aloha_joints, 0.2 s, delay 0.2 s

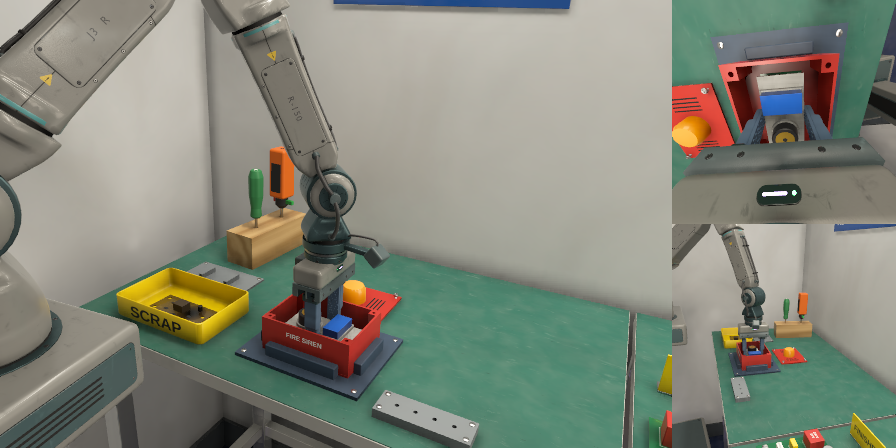R joints 30 39 -11 119 18 24 42, 400 -274 41, 0 0 -100, -99 11 0, 55. Torso joints 548. Base. Camera -272 -551 486, 87 34 -35, 38 -93 4
[0.517, 0.681, -0.195, 2.072, 0.308, 0.413, 0.731, 0.50, 0.548, 0.000, 0.000, 0.000]

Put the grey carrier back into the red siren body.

[0.518, 0.677, -0.193, 2.076, 0.310, 0.404, 0.729, 0.59, 0.548, 0.000, 0.000, 0.000]
